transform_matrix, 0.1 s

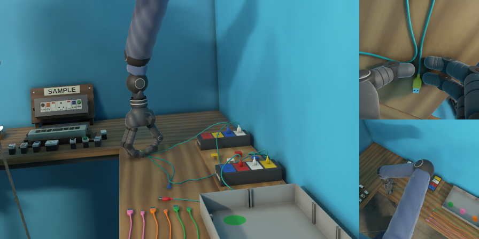R 604 159 2, 1 -1 -100, -95 -31 0, 13, tips 0 -19 159, 15 17 160, -15 17 160. Base. Camera 340 -1481 537, 23 94 -24, 97 -25 -6
matrix: 0.313 -0.950 0.006 0.604 -0.950 -0.313 -0.008 0.159 0.009 -0.004 -1.000 0.002; gripper: 0.013; thumb: 0.000 -0.019 0.159; index: 0.015 0.017 0.160; middle: -0.015 0.017 0.160
base: 0.000 0.000 0.000

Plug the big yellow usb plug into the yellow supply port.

matrix: 0.313 -0.950 0.007 0.604 -0.950 -0.313 -0.009 0.159 0.010 -0.004 -1.000 0.001; gripper: 0.006; thumb: 0.000 -0.016 0.159; index: 0.015 0.012 0.160; middle: -0.015 0.012 0.160
